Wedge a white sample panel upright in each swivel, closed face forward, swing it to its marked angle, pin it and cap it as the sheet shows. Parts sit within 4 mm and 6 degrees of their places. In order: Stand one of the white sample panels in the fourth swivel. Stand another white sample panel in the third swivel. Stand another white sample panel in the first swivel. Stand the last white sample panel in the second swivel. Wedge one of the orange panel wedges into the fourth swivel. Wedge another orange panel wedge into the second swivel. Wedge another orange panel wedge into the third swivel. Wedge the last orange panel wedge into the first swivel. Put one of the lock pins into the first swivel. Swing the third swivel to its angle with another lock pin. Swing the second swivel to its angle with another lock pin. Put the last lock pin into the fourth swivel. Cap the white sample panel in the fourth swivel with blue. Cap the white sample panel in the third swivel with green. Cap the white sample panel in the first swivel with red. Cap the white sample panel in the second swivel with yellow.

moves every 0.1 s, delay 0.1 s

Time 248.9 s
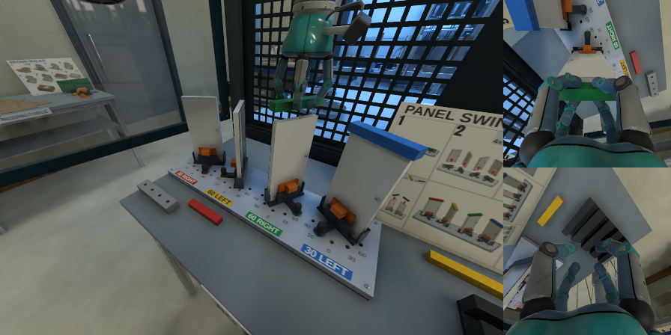C537 R598542257499600501439500421036t500476623i525500623m500525623r475500623e632484193 L519525339500600501464501407027t500519622i520500622m500479622r479500622e447478329 E525537

L501505499502499499500i462499469m498540468r540499469e499501500
L501509499i462499469m498540468r540499469e498502500
L501509500i462499468m498540467r540499468
L500508500501500500500i462499468m498540467r540499468
L500507499i462499468m498540467r540499468
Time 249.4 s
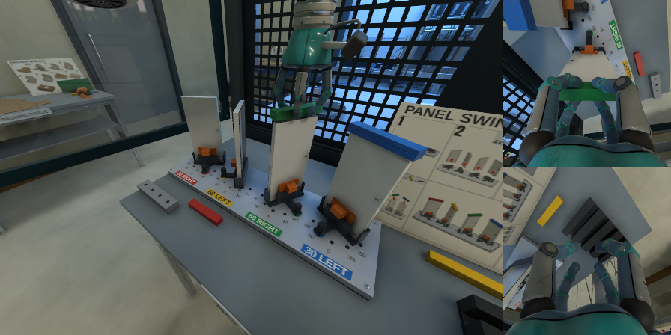C537 R598542257499600501439500421036t500476623i525500623m500525623r475500623e632484193 L519530339501600503464503407027t500519622i520500622m500479622r479500622e447479329 E525537

L499507499i462499469m498540468r540499469
L499506499i462499469m498540467r540499468
Li462499469m498540467r540499468
L500500499i462498469m498540467r540499468
Li462498469m498540467r540498468
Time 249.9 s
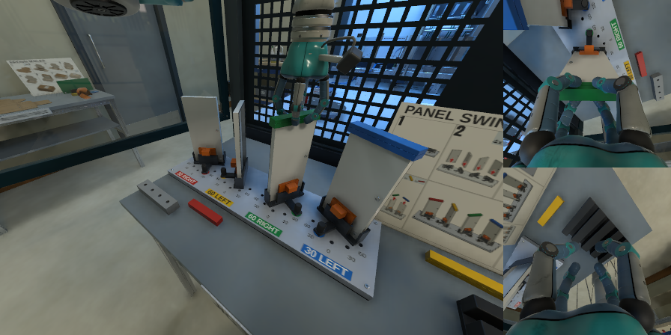C537 R598542257499600501439500421036t500476623i525500623m500525623r475500623e632484193 L519533339501600503464503407027t500519622i520500622m500479622r479500622e447481328 E525537

Li462498469m498540467r540498468
Li462498469m498540467r540498468
Li462498469m498540467r540498468
Li462498469m498540467r540498468
Lt500485493i477499488m498524487r524499488
Lt500500501i499500500m500501500r501500500
Lt500501500i501500500m500499500r499500500
Lt500502499i503500500m500497500r498500500
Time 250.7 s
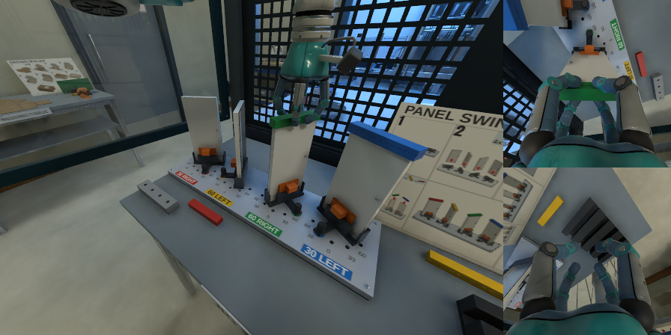C537 R598542257499600501439500421036t500476623i525500623m500525623r475500623e632484193 L519533339501600503464503407030t500521623i521500623m500477623r477500623e447481328 E525537

Lt500503499i503500499m500497499r497500499
Lt500506500i506500500m500495500r495500500
Lt500507500i507500500m500494500r494500500
Lt500505501m500496501
Lr498500501
